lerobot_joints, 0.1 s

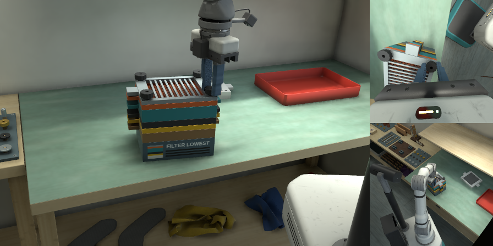R joints -57 12 114 0 53 -67, 304 368 973, 0 0 -100, -83 -55 0, 26. Torso joints 435. Camera -539 426 1302, 90 0 -45, 1 -100 3
{"j1.pos": -56.7, "j2.pos": 12.4, "j3.pos": 114.3, "j4.pos": -0.3, "j5.pos": 53.4, "j6.pos": -66.8, "grip.pos": 24, "t1.pos": 434.6}

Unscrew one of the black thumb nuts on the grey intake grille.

{"j1.pos": -56.7, "j2.pos": 12.6, "j3.pos": 114.0, "j4.pos": -0.1, "j5.pos": 53.9, "j6.pos": -95.8, "grip.pos": 15, "t1.pos": 434.7}
